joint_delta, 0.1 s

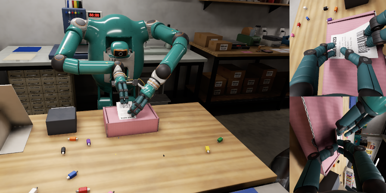R joints 65 32 -72 109 0 -86 88, 549 -29 108, 89 3 -45, 45 2 89, 0, tips 0 -7 145, 12 4 146, -12 5 146. L joints 90 37 -94 63 136 -34 11, 624 -5 94, 24 -66 -71, -95 -1 -32, 13, tips 0 15 145, 12 -15 146, -12 -15 146. Torso joints 486. Base. Camera 1441 -163 564, -87 23 -43, 23 97 5

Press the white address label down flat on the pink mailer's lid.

Rt500518490i500481489m500481490 L495499502498498501496501t500501500i500500500m500500500 B500500500
